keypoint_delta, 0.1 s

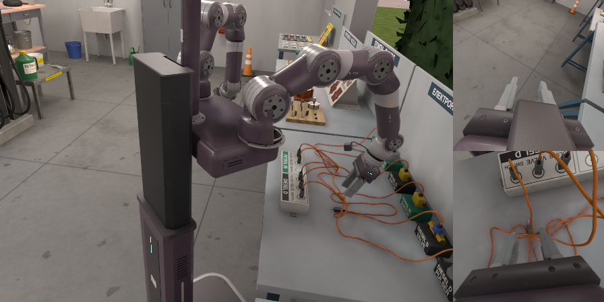R 460 651 954, -36 93 6, 16 0 99, 44. L 1 557 1524, -21 57 79, 96 -1 26, 44. Base. Camera 1605, 3 48 88, 100 -6 0

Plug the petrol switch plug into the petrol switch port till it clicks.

R484503491504500517498500484 L500500500 B500500500
